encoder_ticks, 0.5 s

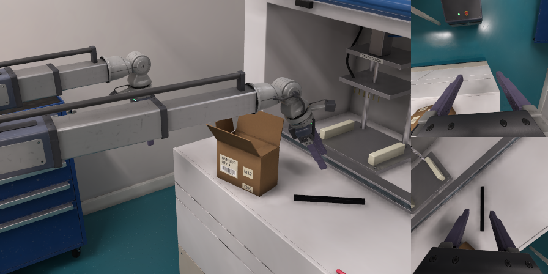R joints 6 211 210 -7 -61 -137, 981 -285 153, 47 -15 -87, -67 -71 -24, 48. L joints 0 86 119 0 -90 0, 656 167 122, 0 0 -100, 0 100 0, 80. Torso joints 896. Camera 120 -1094 792, 46 77 -45, 85 -53 -2
2111,211,210,1970,1356,488,48,2044,86,119,2047,1025,2052,80,896

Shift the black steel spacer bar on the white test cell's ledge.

2109,233,232,1957,1303,277,48,2044,86,119,2047,1024,2052,80,896
